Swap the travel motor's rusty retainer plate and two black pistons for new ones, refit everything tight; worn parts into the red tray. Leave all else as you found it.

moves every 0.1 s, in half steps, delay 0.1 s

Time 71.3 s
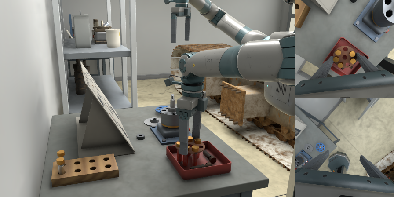C517 R543532625500600500560500580128e604502671 L533599450500600500550500587095e575516378

L504526499e491510505
L502532499e491514505
L502536499e491516505
L502536499e492518502
L502530499e492516502
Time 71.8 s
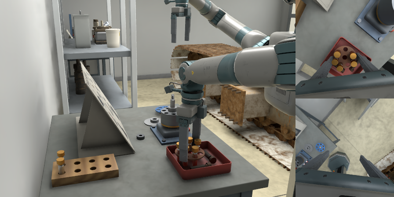C517 R543532625500600500560500580128e604503671 L533606450500600499550500587095e574518379

L502522499e494512502
L502514499
L502510499
hold
hold
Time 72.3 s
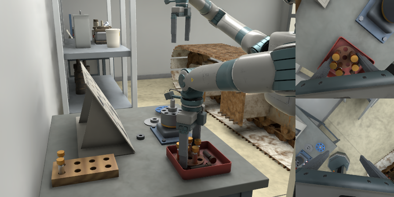C517 R543532625500600500560500580128e604503671 L533611450500600499550500587095e573521379

hold
L502500499500500500510
L502498499500500500508
hold
hold
L504494499
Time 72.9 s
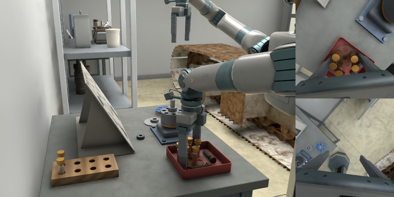C517 R543532625500600500560500580128e604502670 L533611450500600499550501587103e573521379

L504472499
L502444499
L502416499
L502400499e515450500
L503392501e514446504
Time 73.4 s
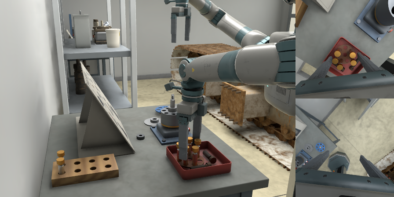C517 R543532625500600500560500580128e604502670 L533601450500600500550501587103e574518378

L502390506e511444509
L500392519e502446518
L498394534e493444530
L495406558e474444550
L492424582500500500509e460448567
